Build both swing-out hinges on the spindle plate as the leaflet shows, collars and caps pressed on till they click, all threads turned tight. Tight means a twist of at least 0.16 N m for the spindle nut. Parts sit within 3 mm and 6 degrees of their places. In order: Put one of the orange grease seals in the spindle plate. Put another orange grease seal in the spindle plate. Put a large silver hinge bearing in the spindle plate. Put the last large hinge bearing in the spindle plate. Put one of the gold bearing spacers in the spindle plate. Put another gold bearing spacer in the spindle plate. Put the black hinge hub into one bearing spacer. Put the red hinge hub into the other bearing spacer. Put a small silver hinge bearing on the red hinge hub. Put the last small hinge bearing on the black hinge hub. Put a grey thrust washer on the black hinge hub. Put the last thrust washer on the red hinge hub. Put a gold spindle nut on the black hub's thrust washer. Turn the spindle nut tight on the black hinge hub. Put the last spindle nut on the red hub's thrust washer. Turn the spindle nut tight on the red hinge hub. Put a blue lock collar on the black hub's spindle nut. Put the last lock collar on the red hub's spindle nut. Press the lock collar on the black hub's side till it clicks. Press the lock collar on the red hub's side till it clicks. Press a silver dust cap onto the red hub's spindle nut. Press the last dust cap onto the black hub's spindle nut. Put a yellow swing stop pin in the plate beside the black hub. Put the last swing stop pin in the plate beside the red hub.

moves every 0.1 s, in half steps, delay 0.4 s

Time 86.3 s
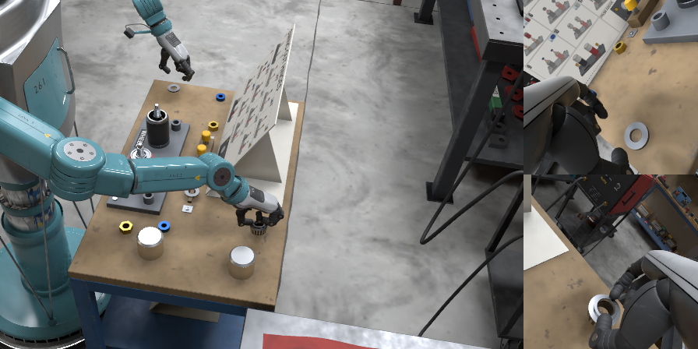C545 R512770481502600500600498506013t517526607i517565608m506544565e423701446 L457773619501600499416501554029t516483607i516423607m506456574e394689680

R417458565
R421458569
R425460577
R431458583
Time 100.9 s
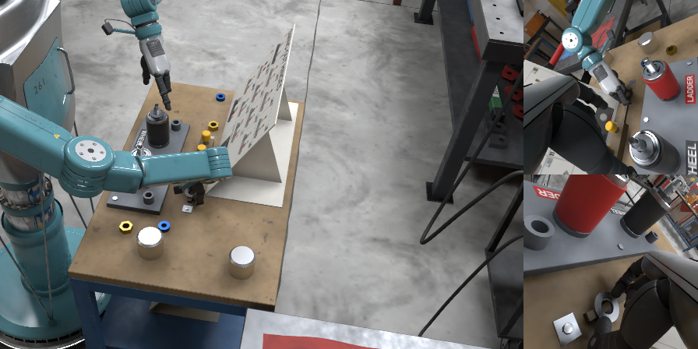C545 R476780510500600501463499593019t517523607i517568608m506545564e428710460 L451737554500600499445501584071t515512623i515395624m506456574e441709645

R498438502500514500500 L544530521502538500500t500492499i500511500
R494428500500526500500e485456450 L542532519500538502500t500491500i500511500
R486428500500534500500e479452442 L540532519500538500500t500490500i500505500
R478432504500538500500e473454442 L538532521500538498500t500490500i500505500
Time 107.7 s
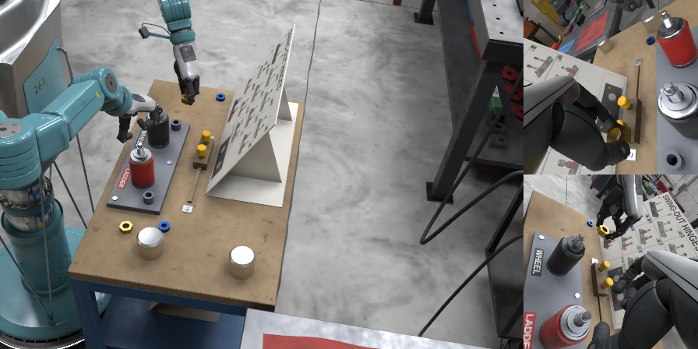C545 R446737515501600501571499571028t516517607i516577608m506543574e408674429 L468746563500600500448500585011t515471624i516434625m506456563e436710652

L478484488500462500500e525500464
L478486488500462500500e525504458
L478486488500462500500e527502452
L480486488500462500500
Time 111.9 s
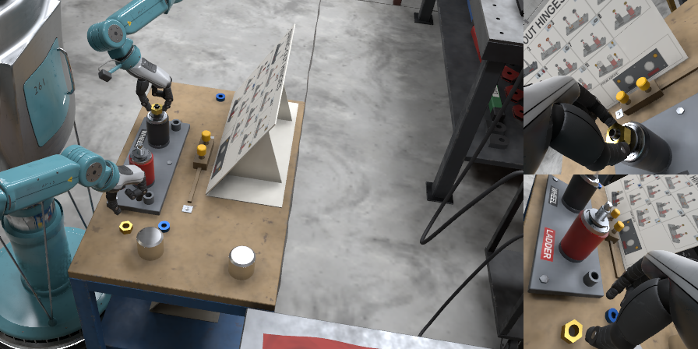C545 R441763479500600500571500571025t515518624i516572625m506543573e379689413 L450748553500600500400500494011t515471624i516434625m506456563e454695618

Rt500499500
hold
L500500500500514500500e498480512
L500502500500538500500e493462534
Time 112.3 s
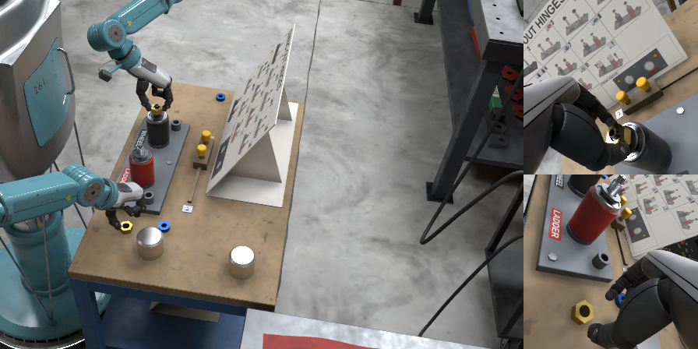C545 R441768478500600500571500571025t515519624i515575625m506543574e379691413 L450748553500600500400500494011t515471624i516434625m506456563e454695618

L500502500500560500500
L500500500500572502500
L500500500500580502500
L500502500500584500500
L500502500500586500500
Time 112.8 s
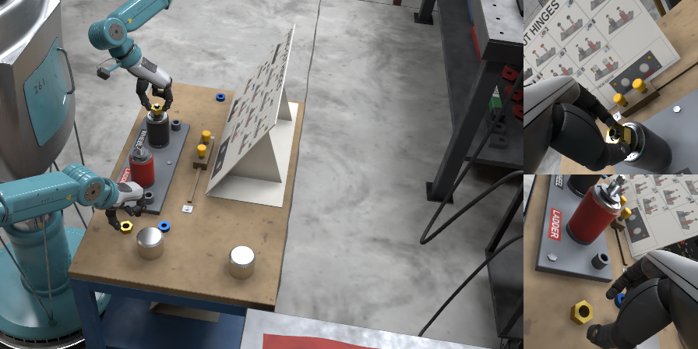C545 R441768478500600500571500571025t515519624i515575625m506543574e379690413 L450748553501600500401501512011t515471624i516434625m506456563e453690625

L500502500500588502500
L498502500498586502500
L498502500498582502500
L498502500500576500500
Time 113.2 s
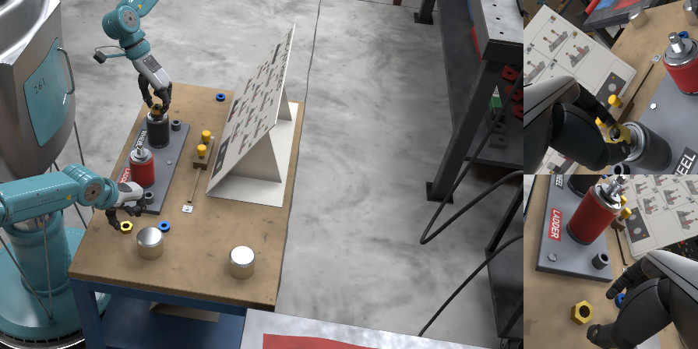C545 R441768478500600500571500571025t515519624i515575625m506543574e379690413 L450748553500600501423500564011t516471624i516434625m506456563e446688642

L500500498500570500500
L500500498498552500500e506492488
L498500498498526500500
hold
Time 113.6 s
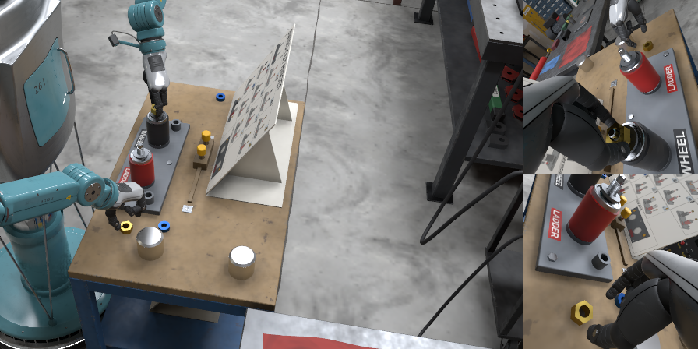C545 R441768478500600500571500571025t515519624i515575625m506543574e379691413 L451748553500600500474500596011t515471624i515434625m506456563e443684647

hold
hold
Lt501493498i501507498
Lt501500500i500501500
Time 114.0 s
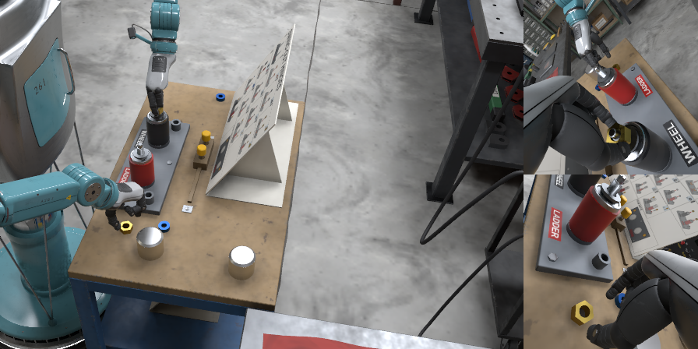C545 R441768478500600500571500571025t515519624i515575625m506543574e379691413 L451748553500600499503501600011t516471624i516435625m506456563e443683646

L498502500502498500500t500501500i500499500
Lt500501500i500498500
Lt500501500i500498500
L500500498t500502500i500497500
L500502494506502500500t500510500i500491500m500501504
L500506488514502500500t500515500i500486500m500501507
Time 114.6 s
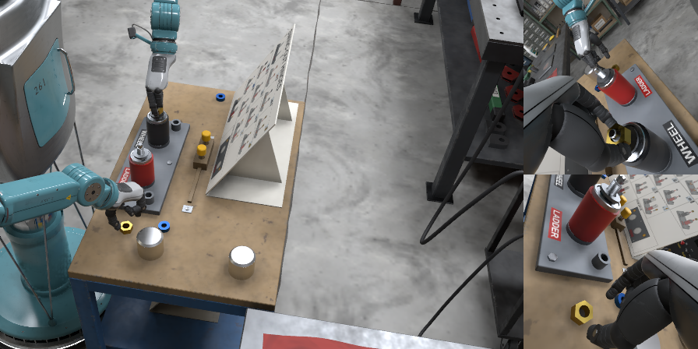C545 R441768478500600500571500571025t515519624i515575625m506543574e379691413 L450748553500600500502500600014t516473624i515433625m506456563e443683646

L500510482522502498500t500517500i500484500m500501507
L500512480526500498500m500500506
L498508482522500498500m500500504
L502506486516498500500i500498500
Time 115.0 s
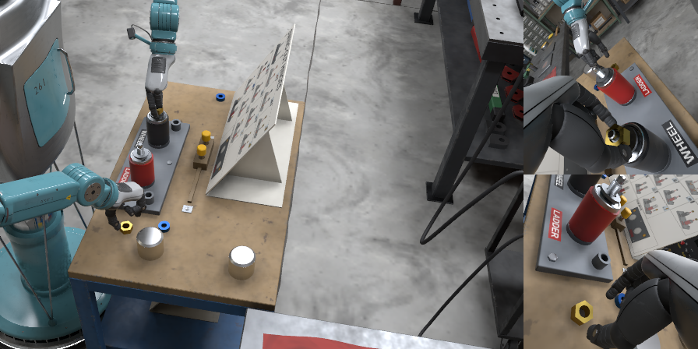C545 R441768478500600500571500571025t515519624i515575625m506543574e379691413 L450748552500600503503497600022t515479624i515427625m506456565e445682643

L518504478512490500500m500500502
L535504467510482500500
L531504458508478500500
L515502456508476500500
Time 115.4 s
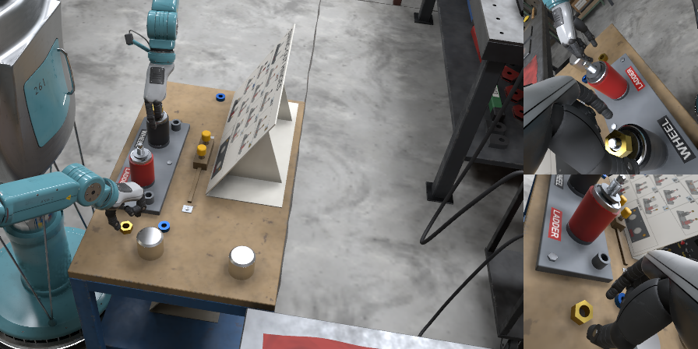C545 R441768478500600500571500571025t515519624i515575625m506543574e379691413 L450750549501598519503481598042t515493624i515414625m506457573e450679632

L493502462508476500500t501495501e509484448
Re502492500 L476502472508476500500t504495501e505482456
L468504493506476502500t506496501e500484482
L466502515502476500500t509500501e496484506
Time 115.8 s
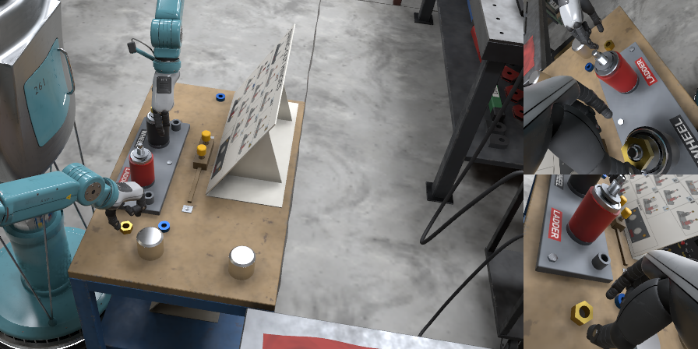C545 R441768478500600500571500571025t515519624i515575625m506543574e379691413 L456751543497596526491474596048t513498624i515413625m506457574e453678621

L479502536500476500500t507503500e494490530
L499502546500474500500t504507500e491494544
L521502544500474500500t501508500e491500542
Re502494502 L537500535500476500500t497508500e493498532
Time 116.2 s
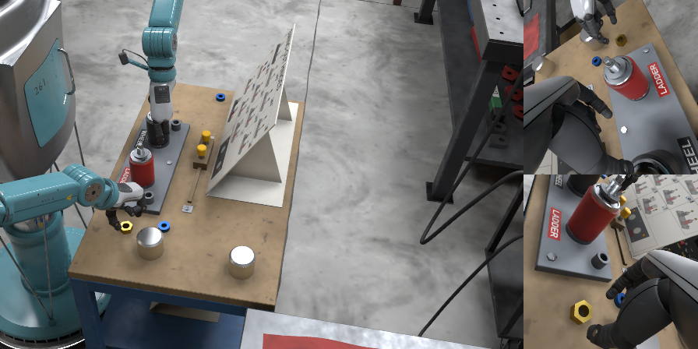C545 R441768477500600500571500571025t515519624i515575625m506543574e379690413 L451752539492595530476469592038t513488624i515413625m506457574e453674616

L546500515500478500500t494506500
L548500497500478500500t492501500
L538502477500478500500t493496500
L523500464500476500500t495492500
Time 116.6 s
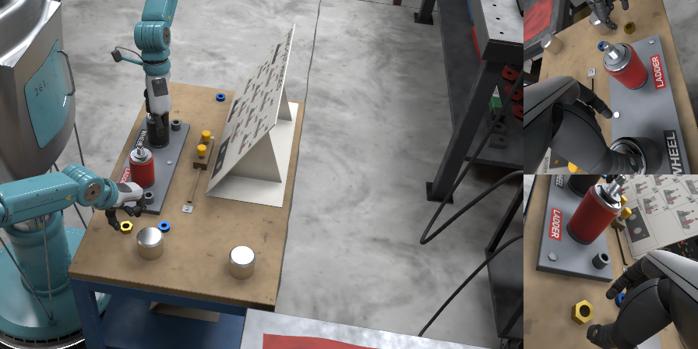C545 R441768478500600500571500571025t515519624i515575625m506543574e379690413 L452752547487595528459469586043t523493625i515413625m506457574e452674624

L499500464498476500500t499490500
L478500474498476500500t504491501
L466500491500476500500t508494501
L462502511500476500500t510500501
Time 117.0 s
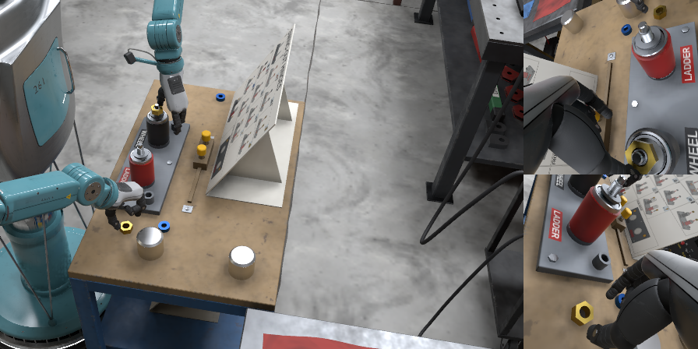C545 R441768478500600500571500571025t515519624i515575625m506543574e379690413 L460752546482595526446469578052t511502624i515413625m506457574e453674620

L472502532500476500500t508505500e494486520
L487502548500476500500t505510500
L511502550500476500500t500511500
L529502544500476500500t496509500
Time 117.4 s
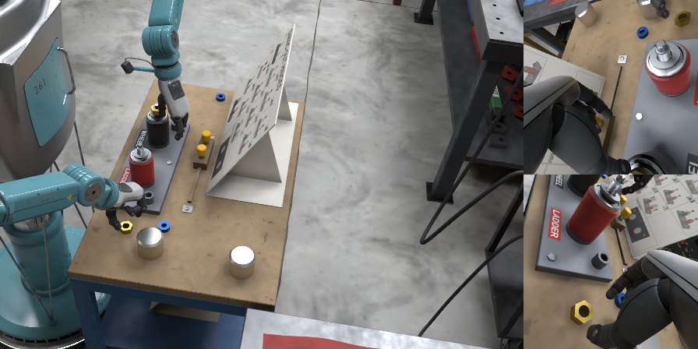C545 R441768477500600500571500571025t515519624i515575625m506543574e379690413 L457752541478595522434469568035t512485624i515413625m506457574e453673617

L544500527500476500500t493505500
L548500507500478500500t492499500
L540500485500478500500t493495500
L523500468500476500500t498493500
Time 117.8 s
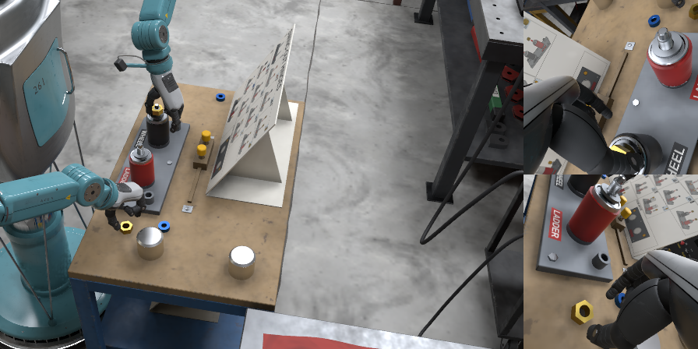C545 R441768478500600500571500571025t515519624i515575625m506543574e379690413 L455752550475595518423469555045t523495624i515413625m506457574e451672624

L501500466500476500500t502493501
L480500472500476500500t507494501
L462500487500476500500e502490478
L456502507500476500500t510505501e498488494
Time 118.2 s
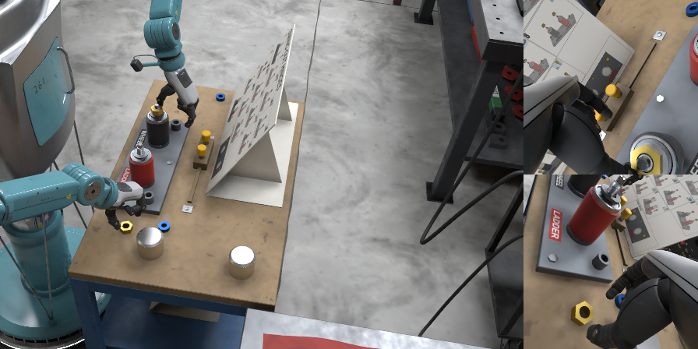C545 R441768478500600500571500571025t515519624i515575625m506543574e379690413 L464752550472595514415469542049t510499623i515413625m506457574e452673622

L464502531500476500500t506509501
L475502544500478500500t501511500
L487502534500486500500t498509499
Lt495506499
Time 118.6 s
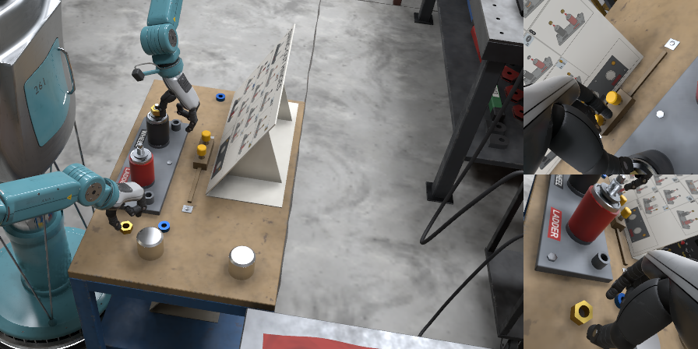C545 R441768477500600500571500571025t515519624i515575625m506543574e379690413 L460752546471595509409469527034t515484624i515413625m506457574e453672617

Lt494503499
Lt495501500
Lt497499500
L506500508t499497501
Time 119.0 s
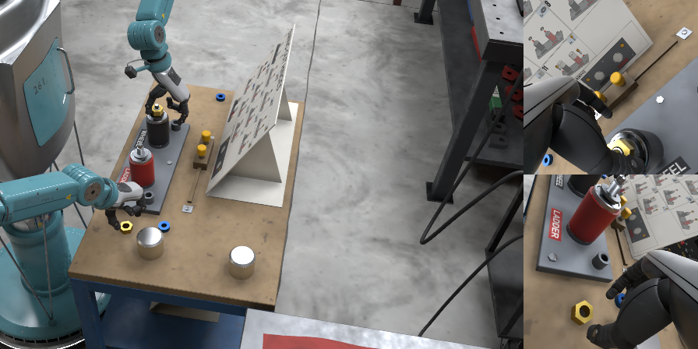C545 R441768478500600500571500571025t515519624i515575625m506543574e379690413 L456752552470595505406470515046t520496624i515413625m506457574e452671622

L518500522t500496500
L530500524
L540500511t501495500
L538500489
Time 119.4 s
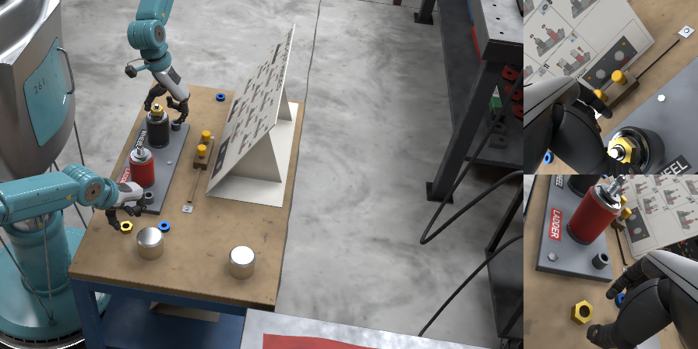C545 R441768478500600500571500571025t515519624i515575625m506543574e379690413 L456752552470595505406469515048t515498624i515413625m506457574e451671622

L529500466t502493501
L511498456
L487500456t507496501e509498460
L466500469t508501501e505492468
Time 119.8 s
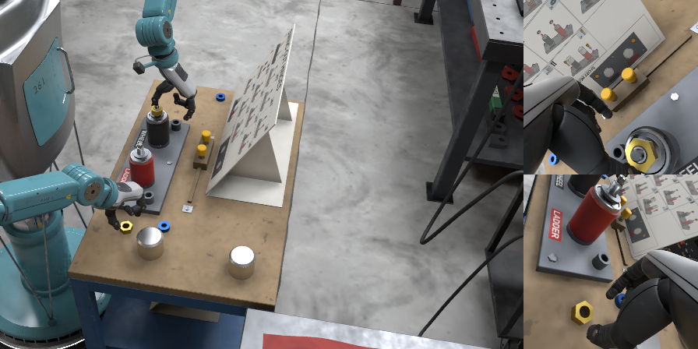C545 R441768478500600500571500571025t515519624i515575625m506543574e379690413 L462752556470595505406469515047t513497624i515413625m506457574e451672625

L456500489t507504500
L458502511t504508500
L468502529t500510500
L489502540t496510500
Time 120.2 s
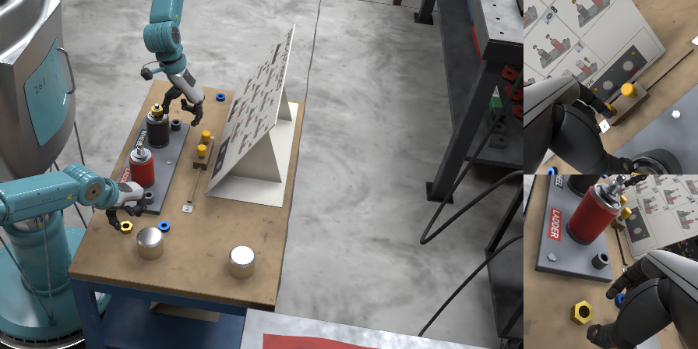C545 R441768478500600500571500571025t515519624i515575625m506543574e379690413 L463752548470595505406469515036t514486624i515413625m506457574e452672618

L511500540t493508499
L530500528t492503499
L542500509t492497500
L540500487t495495500
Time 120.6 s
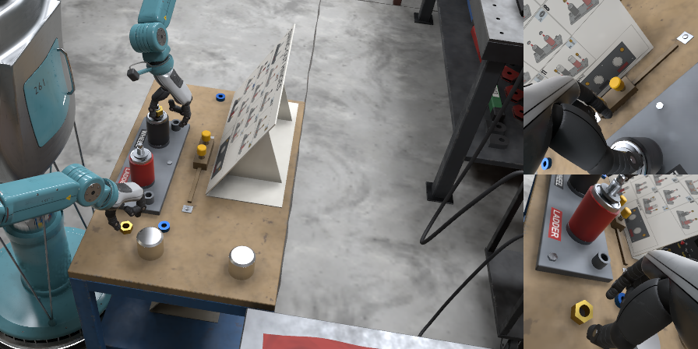C545 R441768478500600500571500571025t515519624i515575625m506543574e379690413 L456752551470595505406469515042t523492625i515413625m506457574e452671622

L527500466t499494500e509496466
L507500458t502493501
L485498458t507494501
L466500469t510497501
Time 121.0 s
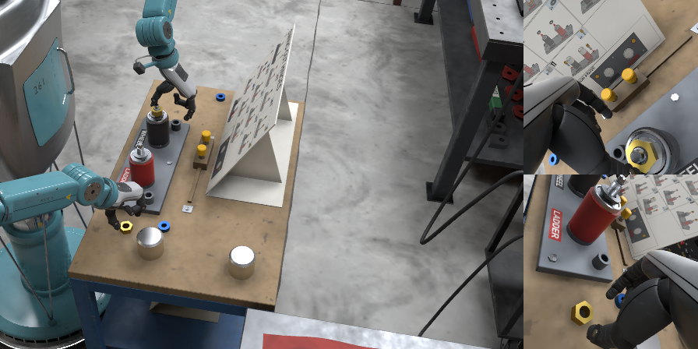C545 R441768478500600500571500571025t515519624i515575625m506543574e379690413 L462752556470595505406469515050t512500624i515413625m506457574e451672625

L452502487t510504501
L460500493t508510501
L478500482t506516501
L484500484t501519500
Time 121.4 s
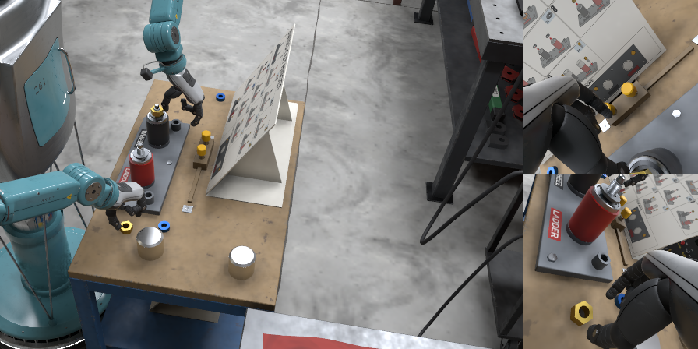C545 R442768478500600500571500571025t515519624i515575625m506543574e379690413 L464752549470595505406469515036t508486624i515413625m506457574e452671618

L474498506t498506500
L470500522t496500500
L482500516
hold
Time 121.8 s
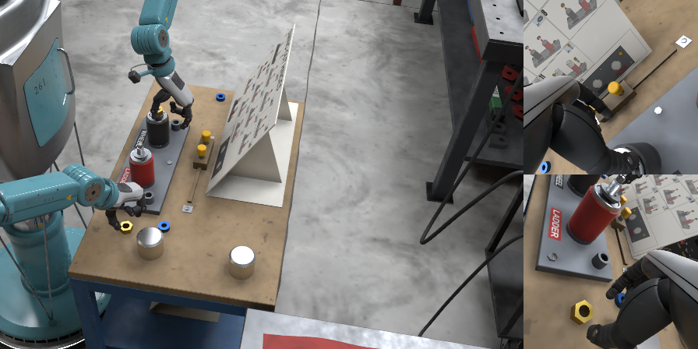C545 R441768478500600500571500571025t515519624i515575625m506543574e379690413 L458752545470595505406469515042t519492625i515413625m506457574e453671615

hold
L500500500
hold
L498498502500494498500t500495500i500507500
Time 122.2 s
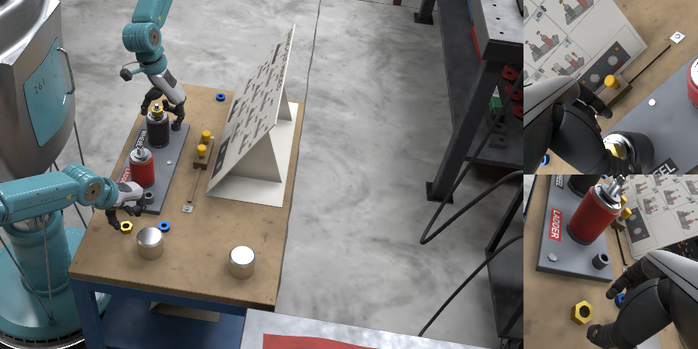C545 R441768478500600500571500571025t515519624i515575625m506543574e379690413 L453752548470595505406470515045t515495624i515413625m506457574e452671617

L496496506500488492500t500489500i500512500
L492494510500478482500t500489500i500512500
L486492516500468474500t500490500i500505500e498480474
L484490516500464470500t500502500
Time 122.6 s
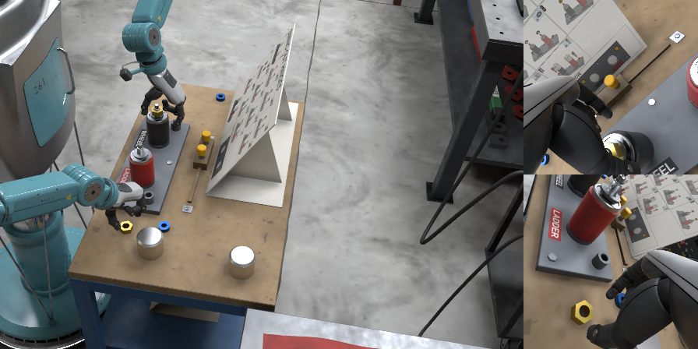C545 R441768478500600500571500571025t515519624i515575625m506543574e379690413 L453752548470595505406469514044t515494624i515413625m506457574e452671617

L486490516502464472500t500498500i500505500m500500499
L488494514502468476500t500500499i500502500m500499500
L492496510500476482500t500495500
L494496506500486490500t500495500i500504500
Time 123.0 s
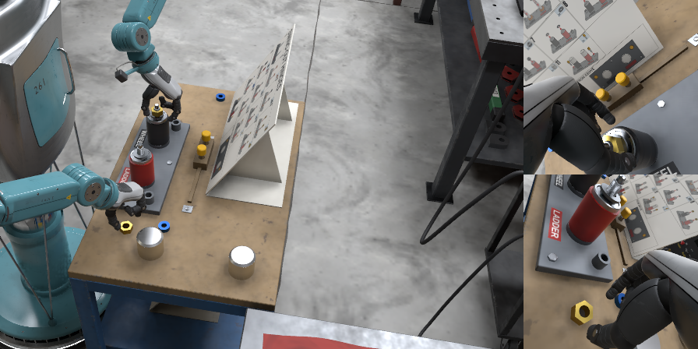C545 R441768478500600500571500571025t515519624i515575625m506543574e379690413 L452750551483599501401483497027t515482624i515425625m506457574e452668613

L498498502t501490499i501510498m500500497
Lt500499500i500501500m500501500
Li500496500m500500501
Li499493501m500500502
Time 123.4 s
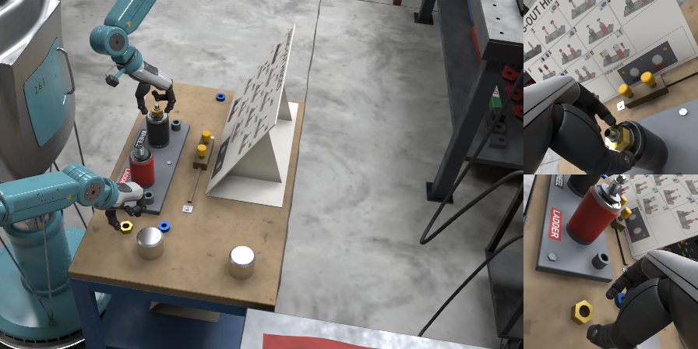C545 R441768478500600500571500571025t515519624i515575625m506543574e379690413 L450749553499600499403499477025t515481624i515427625m506456574e452667606

Li499497500
hold
Lt500495500i500505500
Li500504500
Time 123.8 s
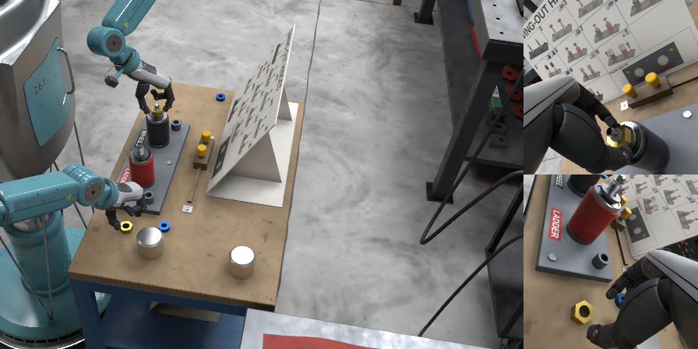C545 R441768478500600500571500571025t515519624i515575625m506543574e379690413 L450749553499600499403499475021t516478624i516429625m506457574e452667606

Lt500495500i500504500
Lt500496500i500504500
Lt500496500i500504500
Lt499496500i500504500
